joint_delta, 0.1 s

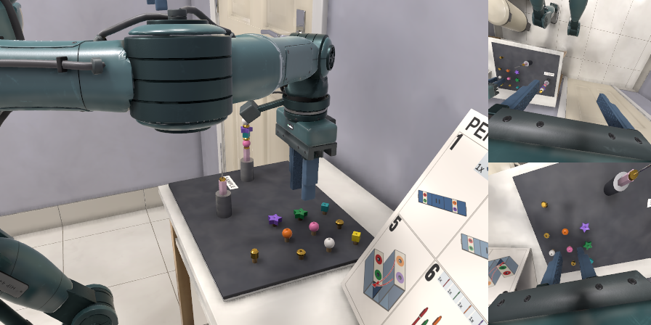R joints 91 31 -100 79 -87 82 -136, 541 -172 866, -1 -1 -100, -4 100 -1, 29. L joints 134 40 -103 104 -54 98 -118, 384 161 1130, 0 0 -100, 0 100 0, 110. Torso joints 339. Base. Camera 261 -740 1210, 28 86 -43, 95 -32 -3

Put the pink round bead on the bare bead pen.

R478484496455490480474500 B500500500
